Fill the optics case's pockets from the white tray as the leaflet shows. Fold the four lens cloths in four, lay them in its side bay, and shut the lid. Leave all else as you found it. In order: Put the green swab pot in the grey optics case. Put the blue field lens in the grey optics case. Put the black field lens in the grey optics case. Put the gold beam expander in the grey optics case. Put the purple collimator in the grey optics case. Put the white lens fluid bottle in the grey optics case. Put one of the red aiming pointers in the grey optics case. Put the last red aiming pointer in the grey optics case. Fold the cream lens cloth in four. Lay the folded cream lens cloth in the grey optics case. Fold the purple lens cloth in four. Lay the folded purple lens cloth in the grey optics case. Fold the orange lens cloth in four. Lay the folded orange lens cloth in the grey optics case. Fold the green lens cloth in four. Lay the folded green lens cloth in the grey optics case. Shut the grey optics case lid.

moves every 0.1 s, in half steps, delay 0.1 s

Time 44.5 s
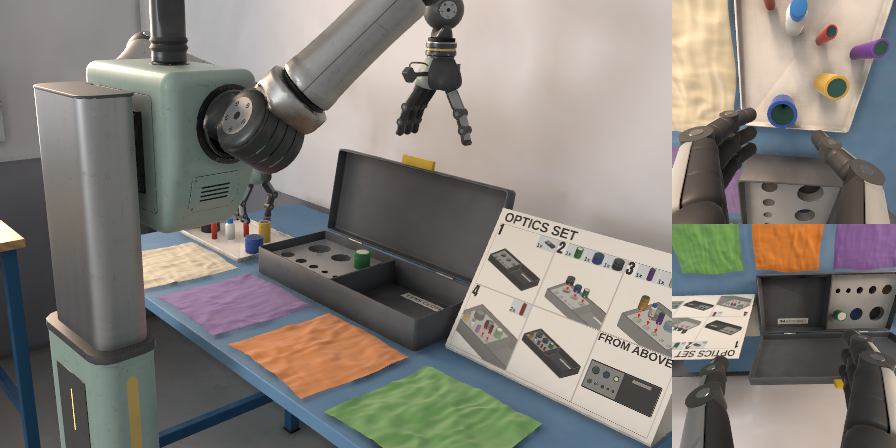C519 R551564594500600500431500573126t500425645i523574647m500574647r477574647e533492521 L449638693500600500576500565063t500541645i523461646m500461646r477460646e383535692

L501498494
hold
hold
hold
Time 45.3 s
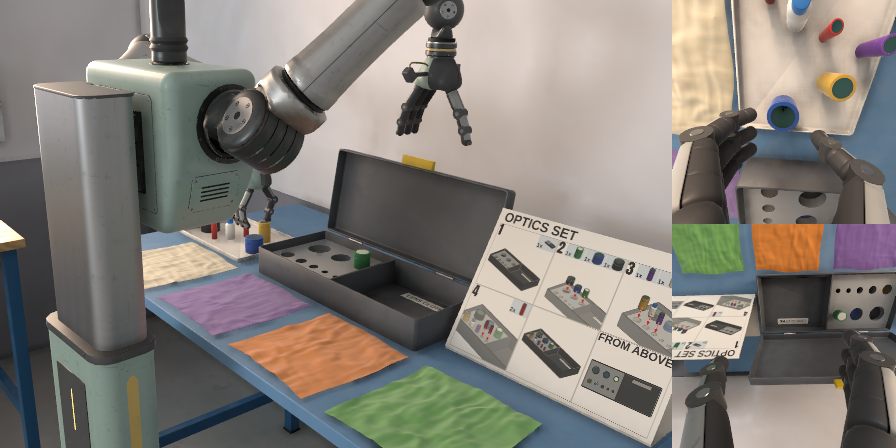C519 R551564594500600500431500573126t500425645i523574647m500574647r477574647e533492521 L449644692500600500576500565062t500540645i523461646m500461646r477461646e383539693

L496546498e509536505
L496540498
L498528497
L500518497
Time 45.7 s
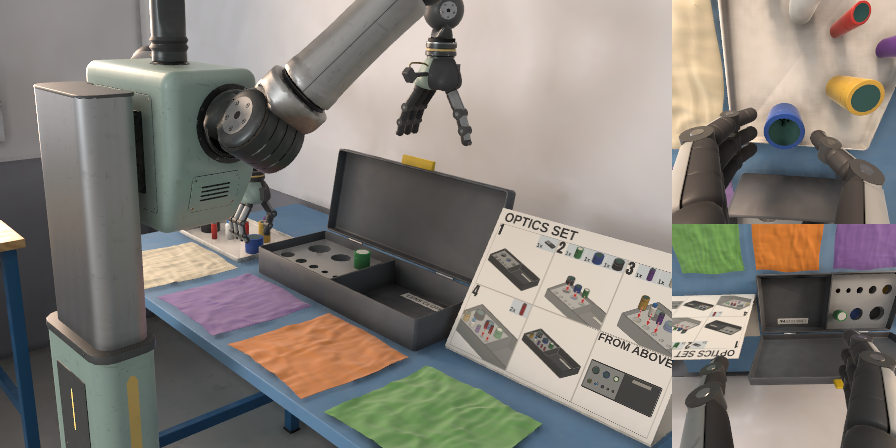C519 R551564594500600500431500573126t500425645i523574647m500574647r477574647e533492521 L449653693500600500576500565061t500540645i523461646m500461646r477461646e384545693

L499508498e501514502
hold
hold
hold
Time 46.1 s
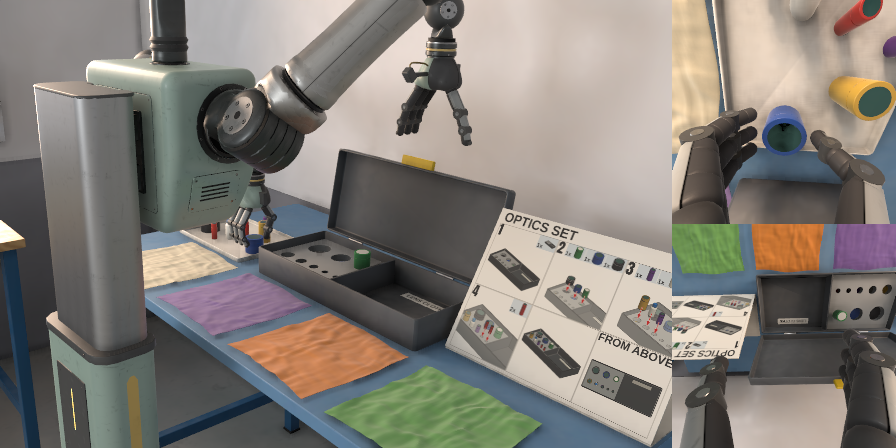C519 R551564594500600500431500573126t500425645i523574647m500574647r477574647e533492521 L449654693500600500576500565061t500540645i523461646m500461646r477461646e384546694

L499498498t500497500i500503500m500503500r500503500
Lt500495500i500505500m500505500r500505500
L497498500t500495500i500505500m500505500
Lt500495500i500505500m500505500r500505500
L499498498t500495500i500505500m500505500r500505500
Lt500495500i500505500m500505500r500505500
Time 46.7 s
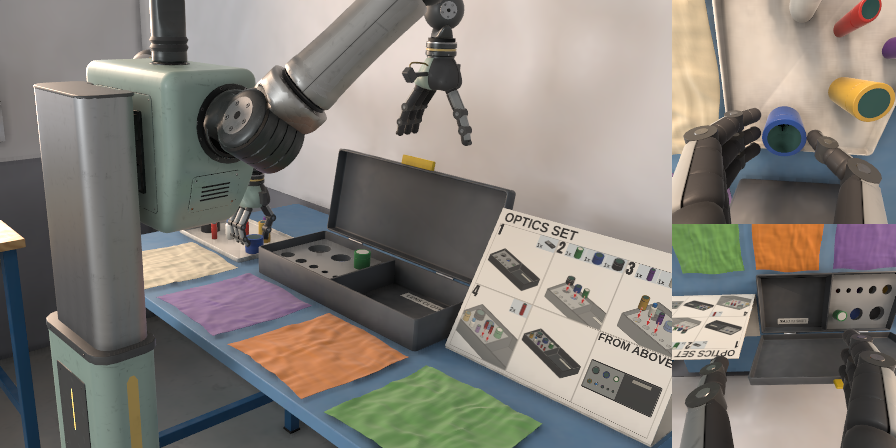C519 R551564594500600500431500573126t500425645i523574647m500574647r477574647e533492521 L449654693500600500576500565051t500535645i523467646m500467646r477466646e384546694

Lt500495500i500505500m500505500r500504500
Lt500499500i500505500m500499500r500504500
Li500505500r500504500
Li500505500r500504500
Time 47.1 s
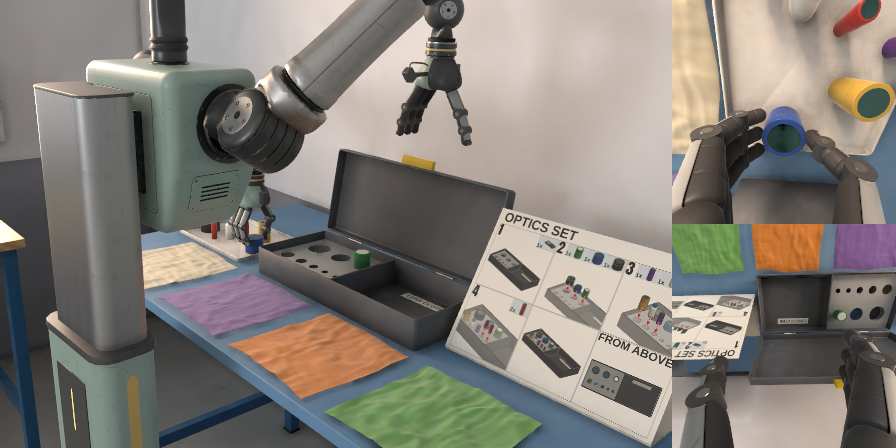C519 R551564594500600500431500573126t500425645i523574647m500574647r477574647e533492521 L449654693500600500576500565047t500533645i523473646m500468647r477471646e384546694

Li500505500r500504500
Li500505500r500504500
Li500505500r500504500
Li500505500r500504500
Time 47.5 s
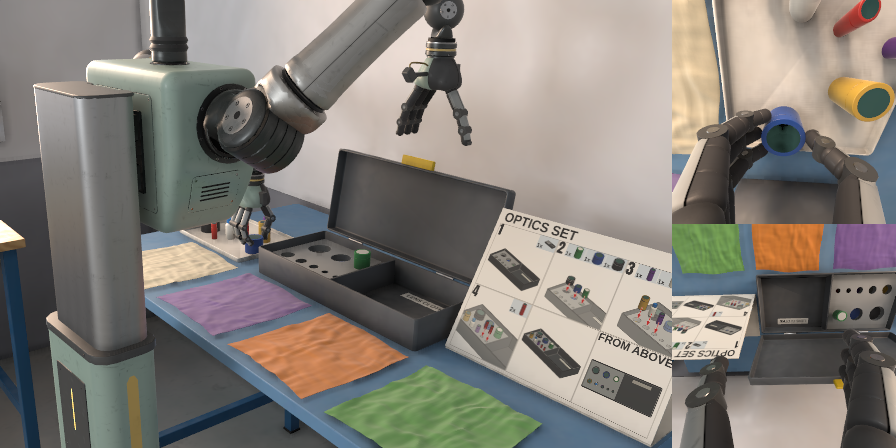C519 R551564594500600500431500573126t500425645i523574647m500574647r477574647e533492521 L449654693500600500576500565048t500533645i523478647m500467647r477476646e384546694

L499496498i500500501r500504500
L499486498t500498499i500501500r500499500
L499474498t500494499i500502499m500502500r500500499
L500454497t500492498i500504498m500503499r500502499
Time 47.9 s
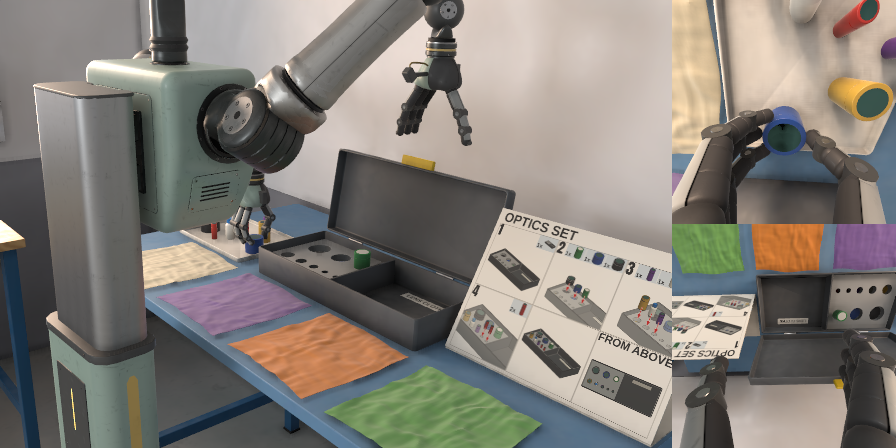C519 R551564594500600500431500573126t500425645i523574647m500574647r477574647e533492521 L449652693500600500576500565048t500533645i523479647m500467647r477477647e383545693

L500436497t500495499i500503499m500503500
L503424498t500495499i500503500m500503500r500503500
L508422491t500500501i500499501m500500501r500499501
L531440478t500498501i500502501m500503500r500502501e530466497
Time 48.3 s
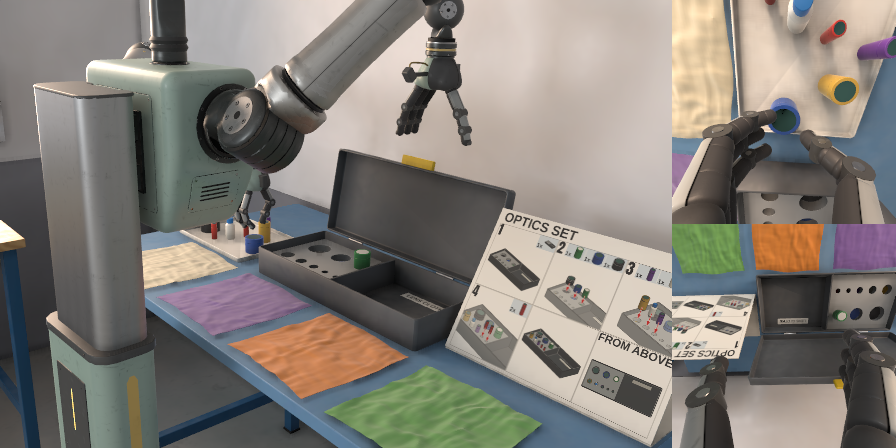C519 R551564594500600500431500573126t500425645i523574647m500574647r477574647e533492521 L449638693501600500576500565038t500527644i523483646m500471646r477480646e380539692

L553468464t500497501i500504500m500505500r500504500
L569486455t500496500i500505500r500505500
L576496449t500495500i500505500m500505500r500505500
L577498446t500495500i500505500m500505500r500504500
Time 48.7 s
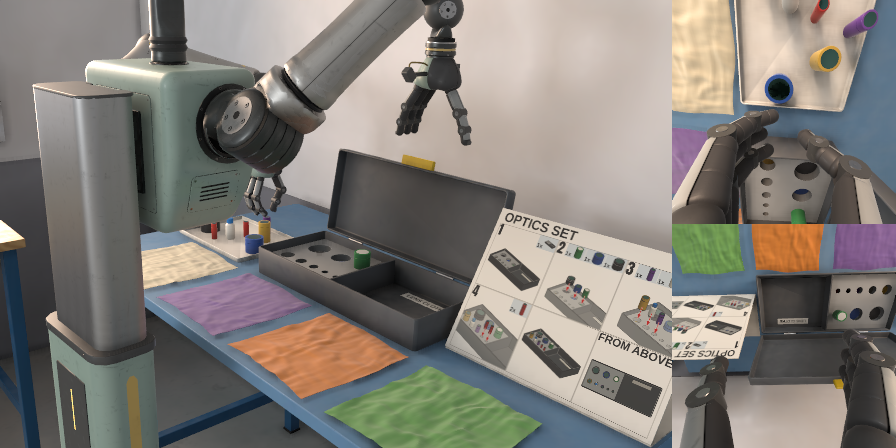C519 R551564594500600500431500573126t500425645i523574647m500574647r477574647e533492521 L461632685500600500576500565032t500524645i523486647m500475647r477483646e395535692

L577498446i500505500m500505500r500505500
L575498447t500496500i500505500m500505500r500505500e588494483
L575498447t500496500i500505500m500505500r500505500
L575498447t500496500i500505500m500505500r500505500
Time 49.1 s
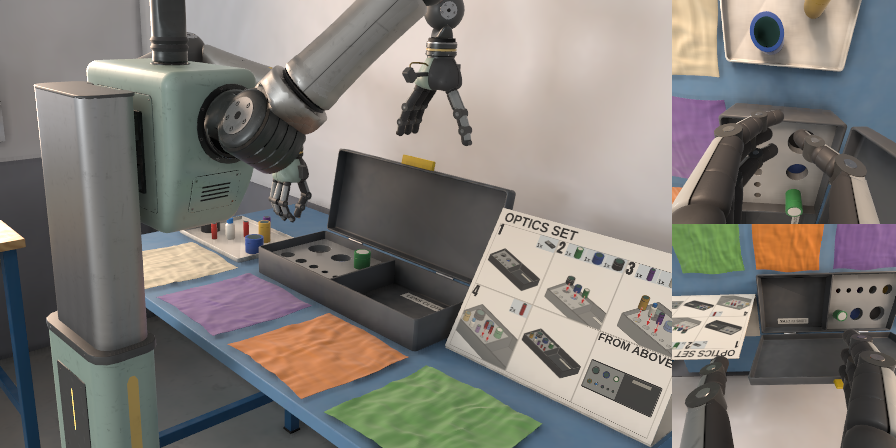C519 R551564594500600500431500573126t500425645i523574647m500574647r477574647e533492521 L476632675500600500576500565023t500520645i523491647m500480647r477488647e409535690

L578500447t500496500m500505500r500505500
L576500449t500496500m500505500r500505500
L574500448t500496500m500505500r500504500
L569504452t500495500m500505500
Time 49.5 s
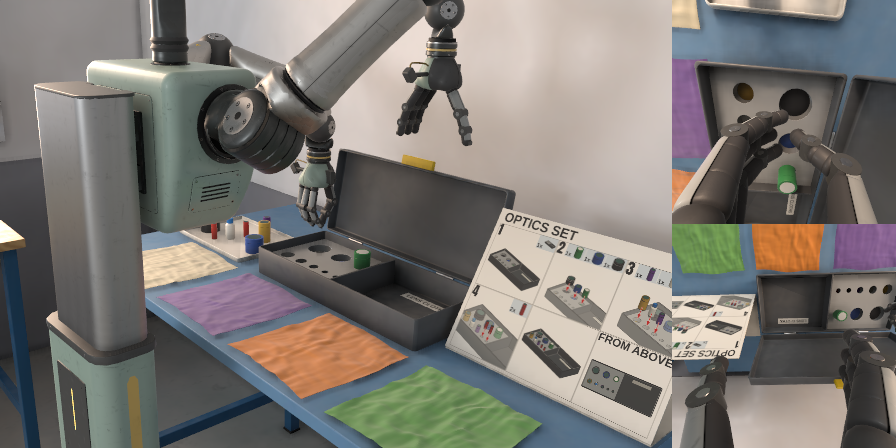C519 R552564594500600500431500573126t500425645i523574647m500574647r477574647e533492521 L494632663500600500576500565013t500516645i523496647m500485647r477493647e428535683

L558510460m500505500
L534524476t500495500m500505500e543516474
L513540487t500495500m500505500e526518485
L502538496t500495500m500505500e514524495
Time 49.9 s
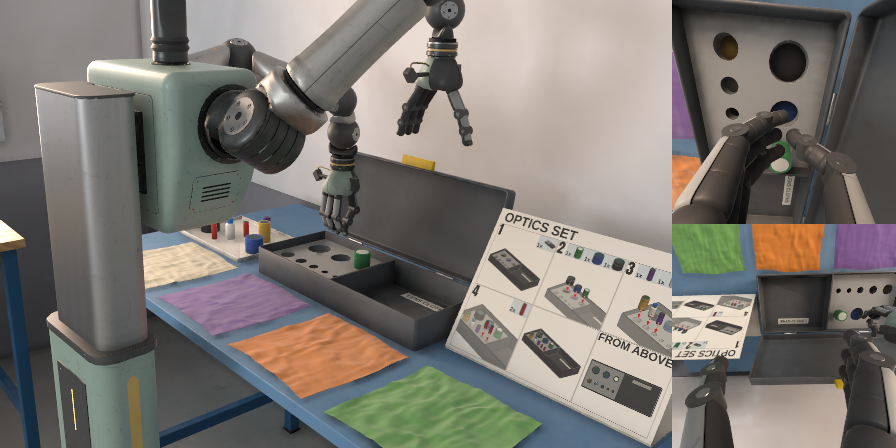C519 R552564594500600500431500573126t500425645i523574647m500574647r477574647e533492521 L507635654499600500576500565002t500511645i523496647m500491647r477496647e441538676

L497526500t500499500i500501500m500501500r500501500e506522501
L496512501t500496498i500502499m500503499r500503499e501512502
Lr500502499e502502499
Lt500494498i500502499m500504498r500503499
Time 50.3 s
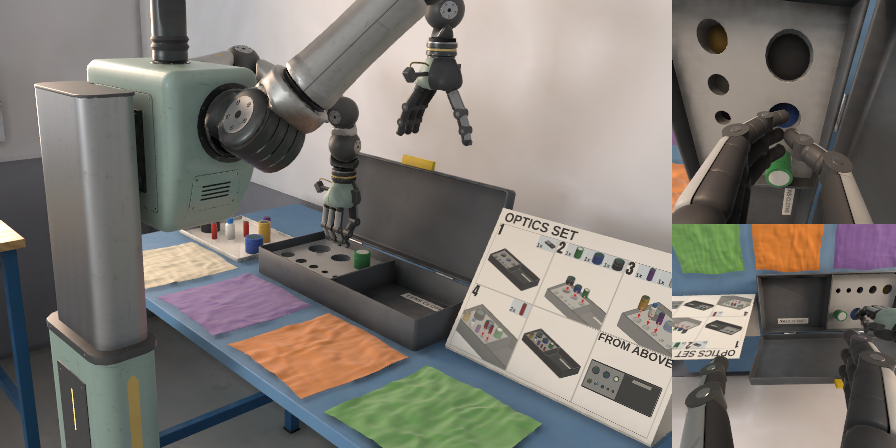C519 R552564594500600500431500573126t500425645i523574647m500574647r477574647e533492521 L507642654500600500576500565000t500508645i523497646m500493647r477497646e442541675

L497498500t500498499i500501500m500503499r500501500
hold
Lr500499500
L496498501
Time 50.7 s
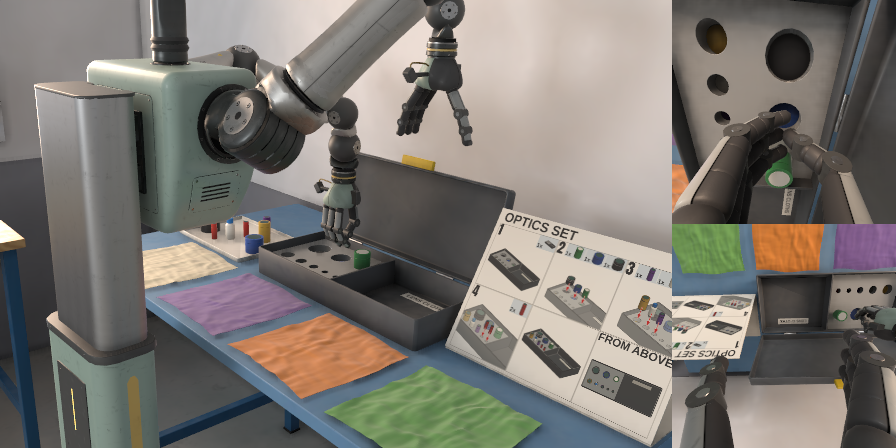C519 R552564594500600500431500573126t500425645i523574647m500574647r477574647e533492521 L507642654500600500576500565000t500507644i523498646m500493647r477498646e442541675

L494498502i500499500
hold
hold
hold
L485488507t500501500i500497500m500500499r500497501
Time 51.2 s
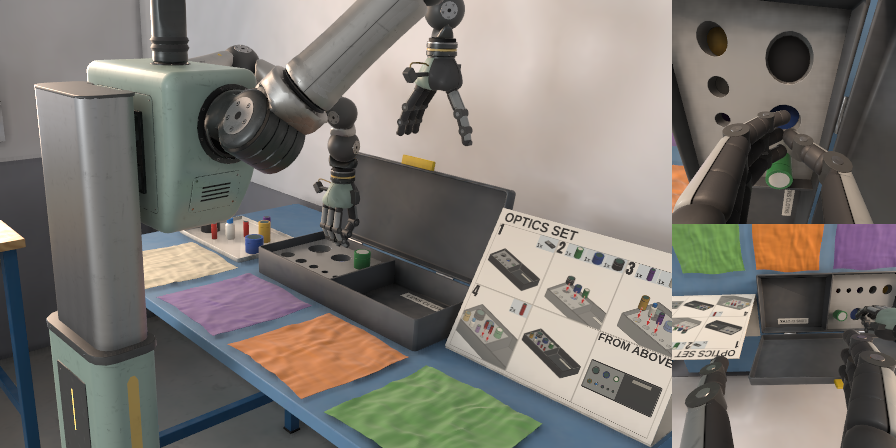C519 R552564594500600500431500573126t500425645i523574647m500574647r477574647e533492521 L507642654500600500576500565000t500508644i523497646m500493647r477498646e442541676

L471476515t500514501i500484502m500488500r500484502
L453472524t500527501i500476501m500479500r500476501
L439474532t500527500i500474500m500475500r500473500
L435484540t500522500m500481500
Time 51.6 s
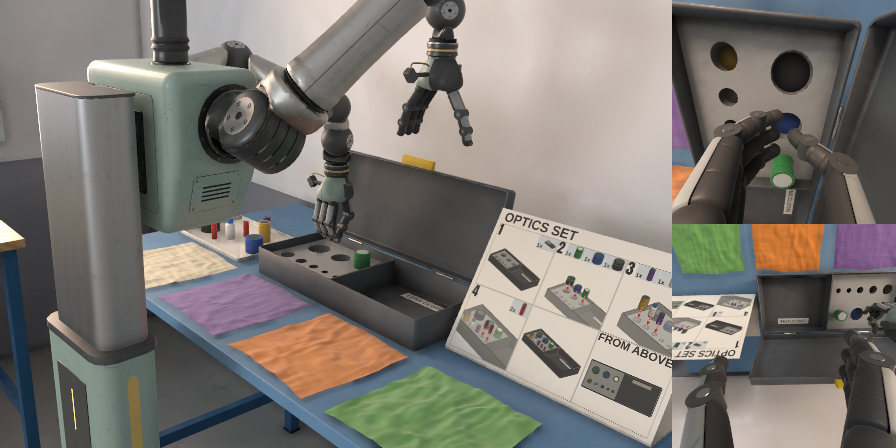C519 R552564594500600500431500573126t500425645i523574647m500574647r477574647e533492521 L499637659500600500576500565025t500523646i523481647m500480647r477481647e432538681

L433494544t500513499i500485499m500486499r500484499
L430498544i500490500r500491500
L432498543
L432498543m500498500e435494520
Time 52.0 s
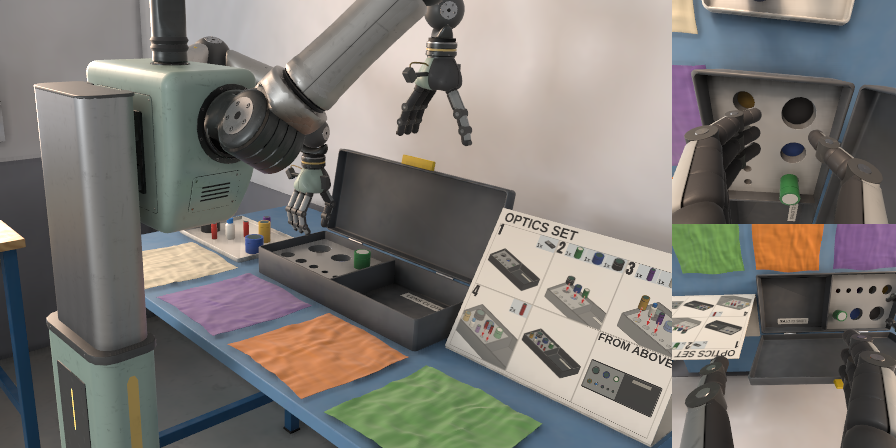C519 R551564594500600500431500573126t500425645i523574647m500574647r477574647e533492521 L487636667500600500576500565057t500539645i523464647m500464647r477464647e421537687

L430498544e437496516
L430498544e431498515
L433498544
L433500544
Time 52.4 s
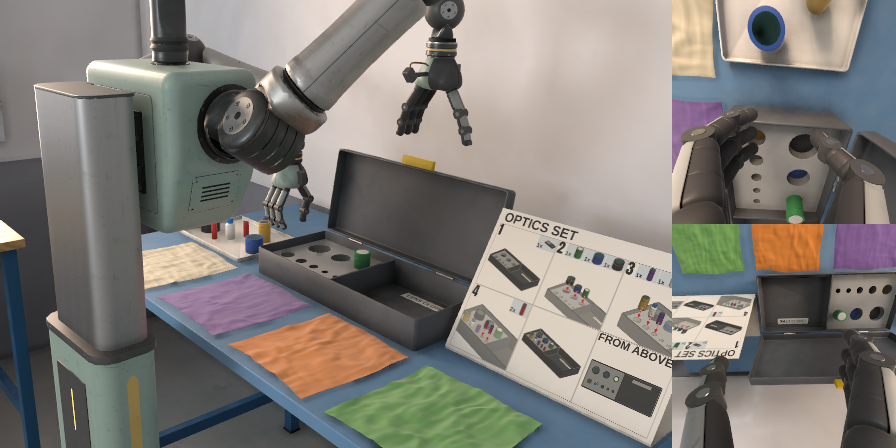C519 R551564594500600500431500573126t500425645i523574647m500574647r477574647e533492521 L470636678500600500576500565060t500540645i523462647m500462647r477462647e401536692

L432498543
L433498541
L436500542
L446508534
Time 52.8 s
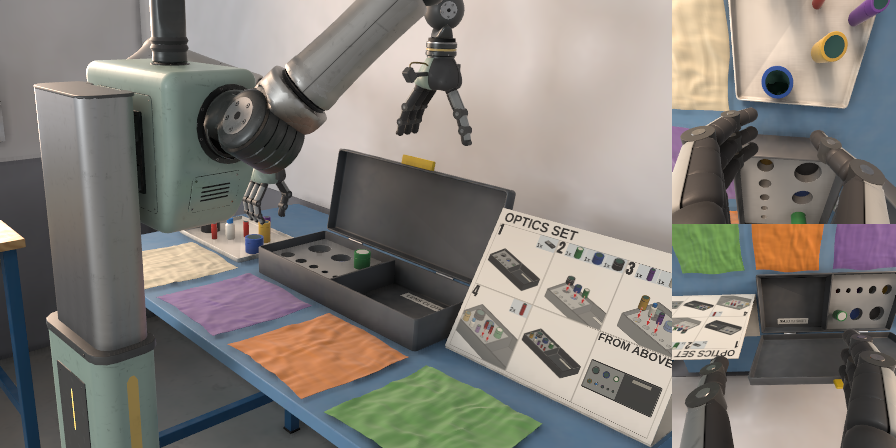C519 R551564594500600500431500573126t500425645i523574647m500574647r477574647e533492521 L456636688500600500576500565061t500540645i523462647m500462647r477462647e385538693

L457520526e469508499
L475534514
L491544505
L499548498
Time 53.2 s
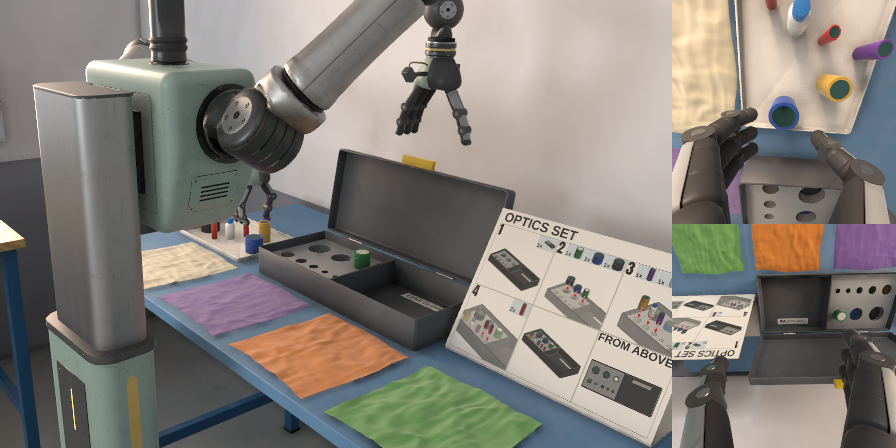C519 R551564594500600500431500573126t500425645i523574647m500574647r477574647e533492521 L448642693500600500576500565061t500540645i523462647m500462647r477462647e381541693

L500544497
L500536497
L498530497
L498522497
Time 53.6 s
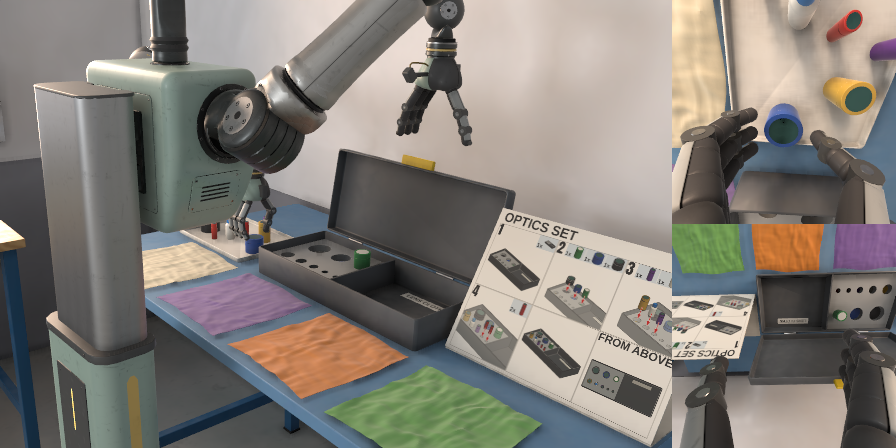C519 R551564594500600500431500573126t500425645i523574647m500574647r477574647e533492521 L448651693500600500576500565061t500540645i523462647m500462647r477462647e383545693

L498516497
hold
hold
hold
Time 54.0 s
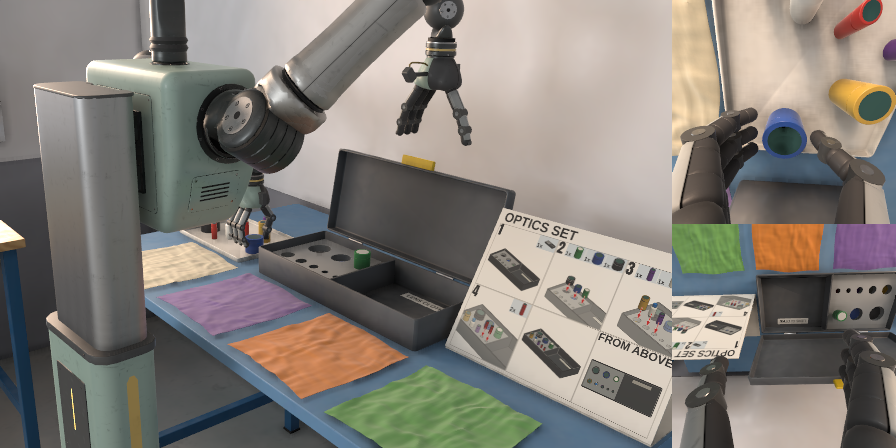C519 R551564594500600500431500573126t500425645i523574647m500574647r477574647e533492521 L448655693500600500576500565061t500540645i523462647m500462647r477462647e384547694

hold
hold
hold
L502498496
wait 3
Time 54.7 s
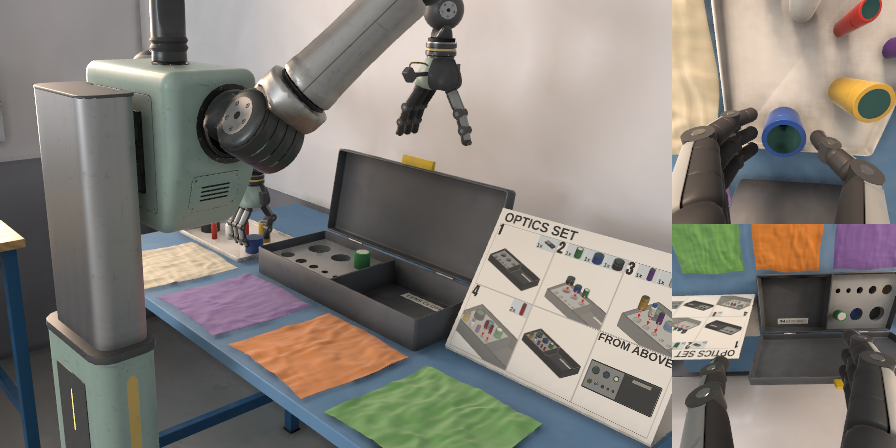C519 R551564594500600500431500573126t500425645i523574647m500574647r477574647e533492521 L449654693500600500576500565061t500540645i523462647m500462647r477462647e384547694

Lt500496500i500504500m500503500r500504500
Lt500495500i500505500m500505500r500505500
Lt500495500i500505500m500505500r500505500
Lt500495500i500505500m500505500r500505500
Lt500495500i500505500m500505500r500506500
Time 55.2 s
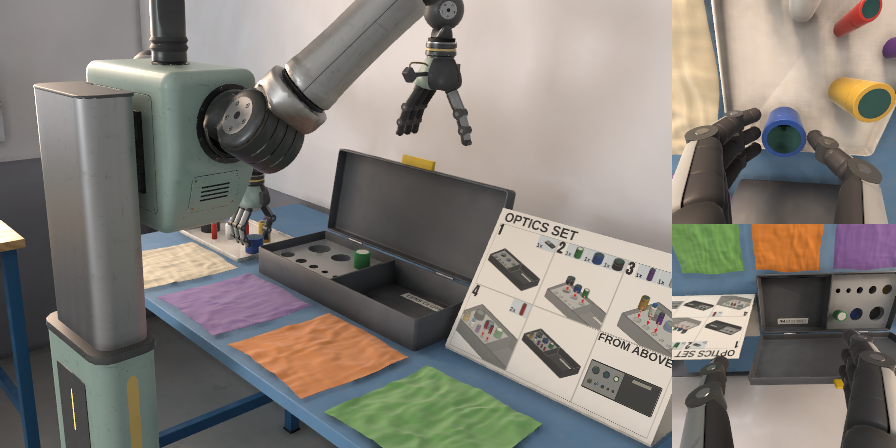C519 R551564594500600500431500573126t500425645i523574647m500574647r477574647e533492521 L449654693500600500576500565051t500535645i523467647m500467647r477467647e384547694

Lt500495500i500505500m500505500r500506500
Lt500495500i500506500m500505500r500506500
Lt500501500i500506500m500500499r500506500
Lt500501500i500506500r500506500
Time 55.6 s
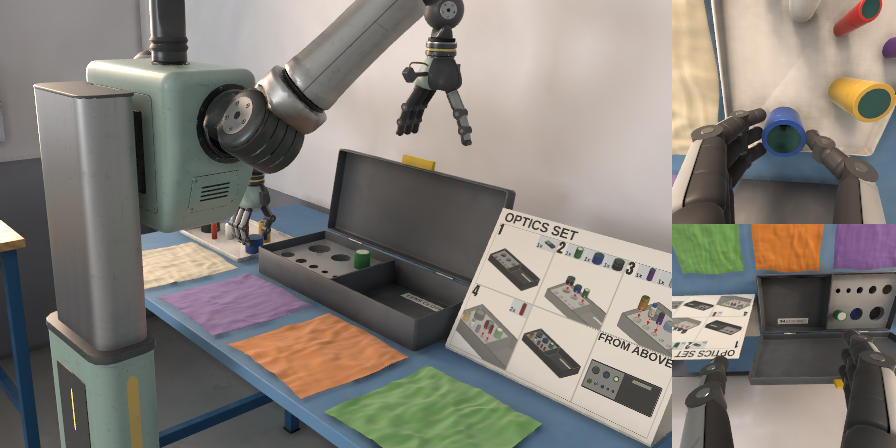C519 R551564594500600500431500573126t500425645i523574647m500574647r477574647e533492521 L449654693500600500576500565047t500533645i523473647m500468647r477474647e384547694

Li500506500r500506500
Li500506500r500506500
Li500506500m500499501r500501500
Li500506500
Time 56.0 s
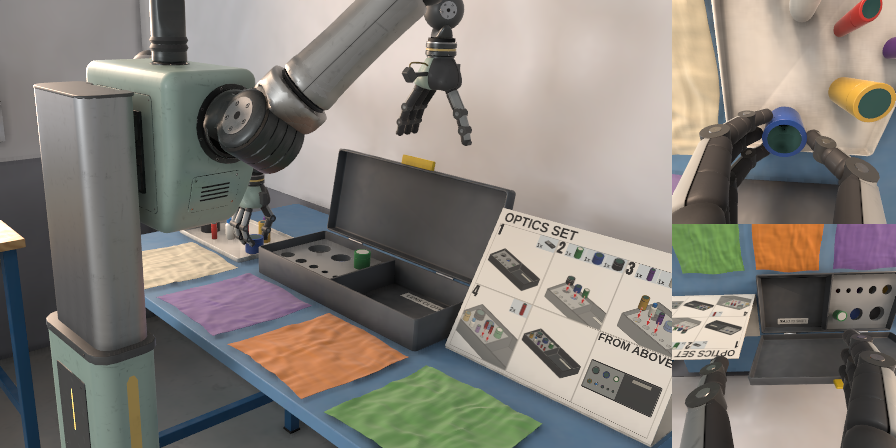C519 R551564594500600500431500573126t500425645i523574647m500574647r477574647e533492521 L449654693500600500576500565049t500534645i523480647m500468646r477479647e384547694

Li500503500
Lt500494499i500502499m500503500r500506499
Lt500488498i500504498m500506499r500508498
Lt500489498m500505499r500507498
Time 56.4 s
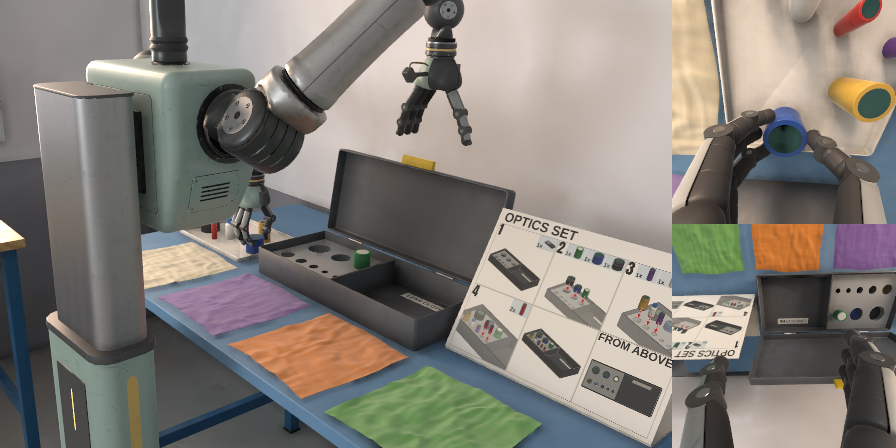C519 R551564594500600500431500573126t500425645i523574647m500574647r477574647e533492521 L449654693500600500576500565047t500533645i523481647m500469647r477480647e384547694

Lt500489497i500505498m500504499
Lt500489497r500507498
hold
Li500505498
Lt500489497i500506498m500504499
Lt500488497
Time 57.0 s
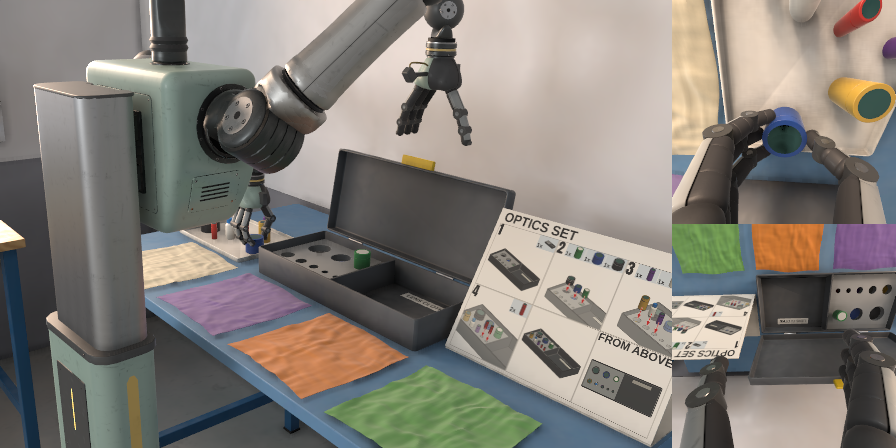C519 R551564594500600500431500573126t500425645i523574647m500574647r477574647e533492521 L449655693500600500576500565045t500532645i523482646m500470646r477480647e384547694

L499490498r500508497
L499480498m500505499
L500462497t500487497
L500442497
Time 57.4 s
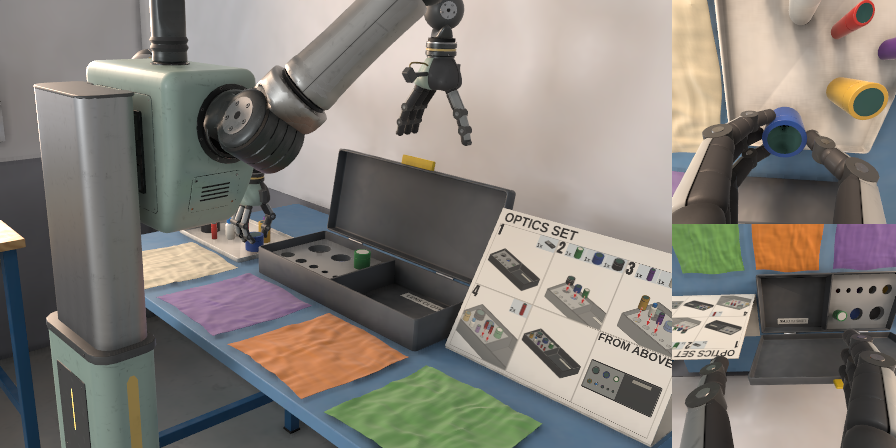C519 R551564594500600500431500573126t500425645i523574647m500574647r477574647e533492521 L449651693500600500576500565045t500532645i523482646m500470646r477480647e383545693

L502426496t500486497i500507498r500509498
L505416496t500485497m500506499
L519428485
L541454471r500510497
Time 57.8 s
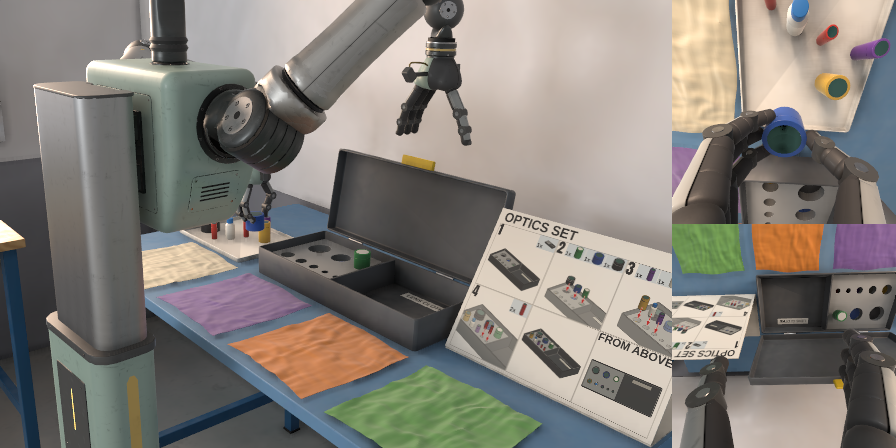C519 R551564594500600500431500573126t500425645i523574647m500574647r477574647e533492521 L450635692501600500576500565045t500532645i523482646m500470646r477479647e381539692

L561478458
L573492451
L577496446e592478492
L578498444e596470484
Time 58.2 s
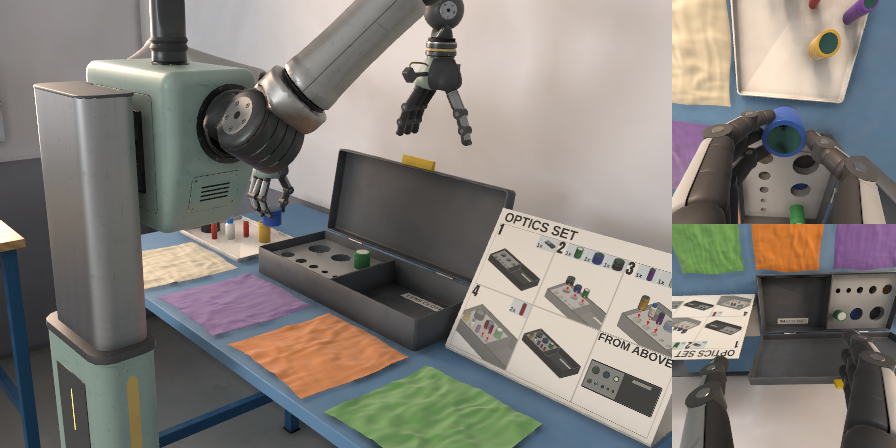C519 R552564594500600500431500573126t500425645i523574647m500574647r477574647e533492521 L465632682500600500576500565045t500532645i523482646m500469646r477479647e397535692

L578496444e594482481
L577496446e590496479
L577496446e587500476
L576498449
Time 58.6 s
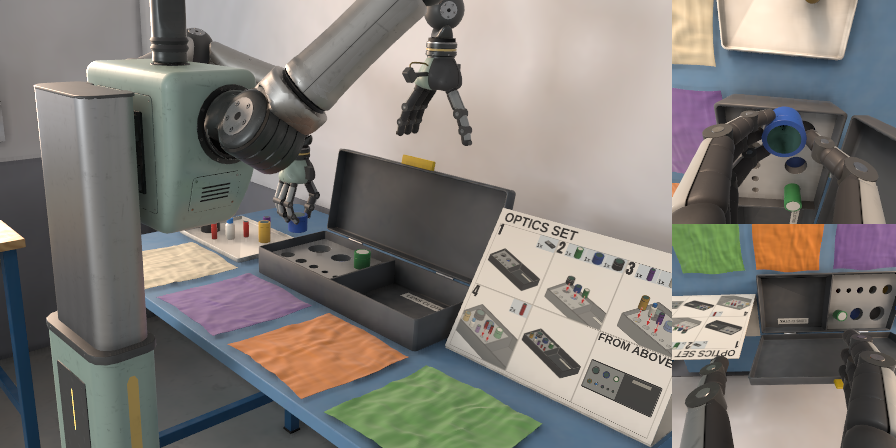C519 R551564594500600500431500573126t500425645i523574647m500574647r477574647e533492521 L483632670500600500576500565045t500532645i523482646m500469646r477479647e417533687

L575498447
L577498446
L572500449
L564506455
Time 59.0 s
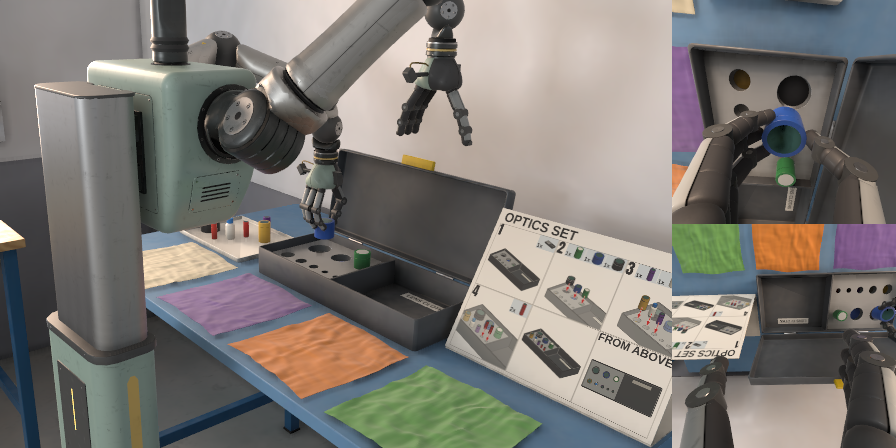C519 R552564594500600500431500573126t500425645i523574647m500574647r477574647e533492521 L500632659500600500576500565045t500532645i523482646m500469646r477479647e434534679

L547518466
L522534483
L505540496
L497534500
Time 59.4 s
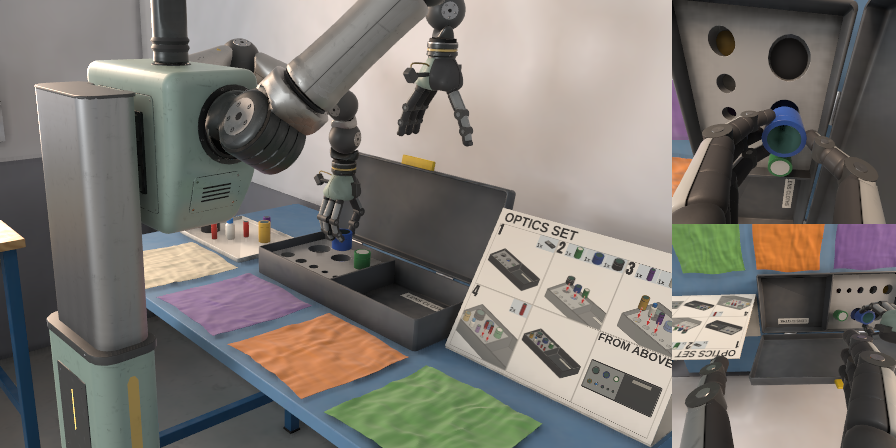C519 R552564594500600500431500573126t500425645i523574647m500574647r477574647e533492521 L507639654500600500576500565045t500532645i523482646m500469646r477479647e442539675

L496518501
hold
L497498500
hold
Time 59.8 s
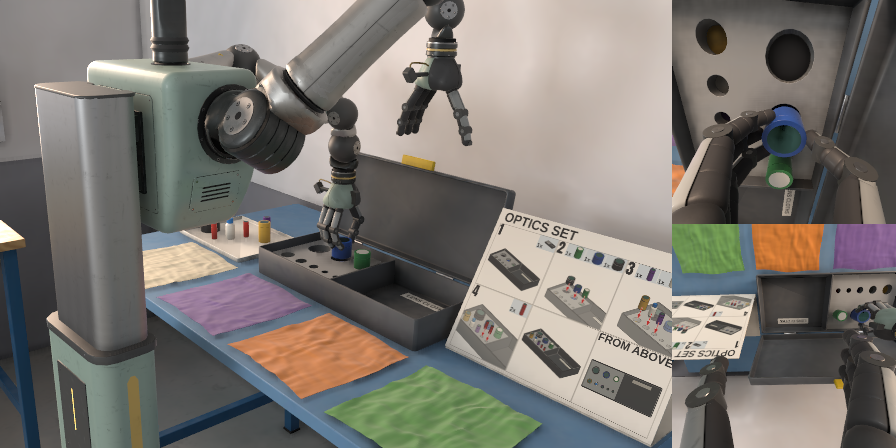C519 R552564594500600500431500573126t500425645i523574647m500574647r477574647e533492521 L507642654500600500576500565045t500532645i523482646m500469646r477479647e442541675

hold
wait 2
L496498501
hold
hold
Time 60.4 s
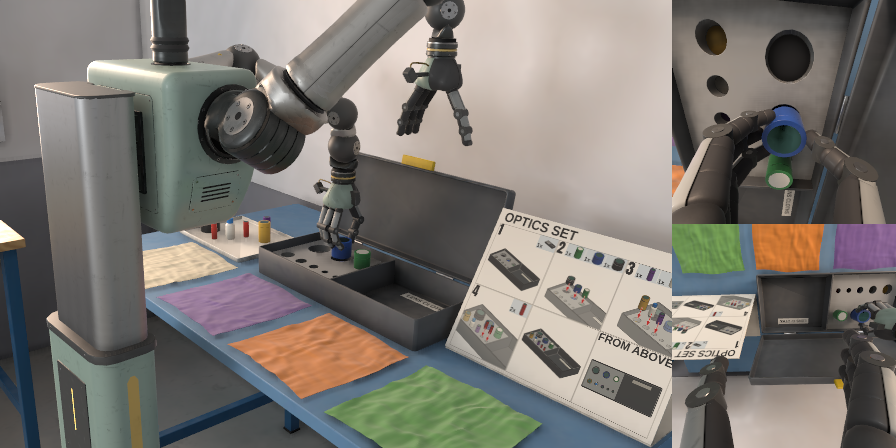C519 R552564594500600500431500573126t500425645i523574647m500574647r477574647e533492521 L507642654500600500576500565045t500532645i523482646m500469646r477479647e442541675

hold
L497500500
L496502498e505498496
L496504498
L497504500
L496506501
